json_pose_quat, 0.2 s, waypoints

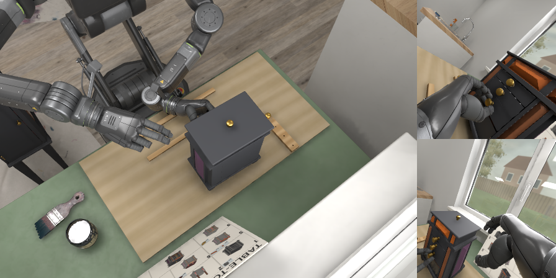R 619 -190 1088, 35 50 -79, 79 29 53, 60, tips 15 9 125, 24 84 125, 7 84 126, -10 40 66, -22 39 59. L 608 -13 896, 99 -13 -2, -13 -98 -15, 12, tips 14 -33 125, 24 -60 126, 6 -59 125, -10 -43 56, -22 -41 51. Base. Camera 1002 -327 1887, -34 26 -90, 59 80 1
{"right": {"position": [0.619, -0.190, 1.088], "rotation": [0.017, 0.501, 0.804, 0.321], "gripper": 0.060, "thumb": [0.015, 0.009, 0.125], "index": [0.024, 0.084, 0.125], "middle": [0.007, 0.084, 0.126], "ring": [-0.010, 0.040, 0.066], "little": [-0.022, 0.039, 0.059]}, "left": {"position": [0.608, -0.013, 0.896], "rotation": [0.007, -0.706, 0.102, -0.701], "gripper": 0.012, "thumb": [0.014, -0.033, 0.125], "index": [0.024, -0.060, 0.126], "middle": [0.006, -0.059, 0.125], "ring": [-0.010, -0.043, 0.056], "little": [-0.022, -0.041, 0.051]}, "base": [0.000, 0.000, 0.000]}

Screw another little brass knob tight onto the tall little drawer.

{"right": {"rotation": [0.018, 0.501, 0.803, 0.322], "thumb": [0.014, 0.009, 0.125], "index": [0.024, 0.085, 0.125], "little": [-0.021, 0.039, 0.059]}, "left": {"position": [0.609, -0.013, 0.896], "rotation": [-0.092, -0.706, 0.004, -0.702], "gripper": 0.014, "thumb": [0.014, -0.032, 0.124], "index": [0.024, -0.062, 0.125], "middle": [0.006, -0.061, 0.124], "ring": [-0.010, -0.042, 0.055], "little": [-0.021, -0.041, 0.051]}}
